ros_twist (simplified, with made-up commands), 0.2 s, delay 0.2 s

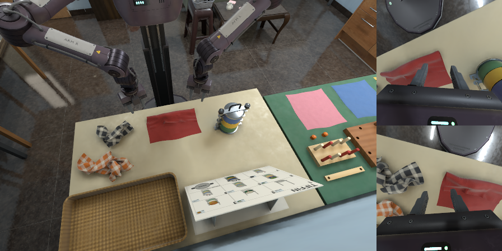R 383 -156 143, 0 0 -100, -30 95 0, 50. L 372 144 122, 0 -8 -100, 48 88 -7, 50. Base. Camera 935 -48 844, -49 13 -86, 24 97 1

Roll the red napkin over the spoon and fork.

right_twist: {linear: {x: -0.003, y: -0.016, z: 0.006}, angular: {x: 0.00, y: 0.00, z: 1.20}}
right_gripper: {position: 0.050}
left_twist: {linear: {x: -0.004, y: 0.001, z: -0.009}, angular: {x: -0.14, y: -0.17, z: -0.99}}
left_gripper: {position: 0.050}
cmd_vel: {linear: {x: 0.000, y: 0.000}, angular: {z: 0.00}}
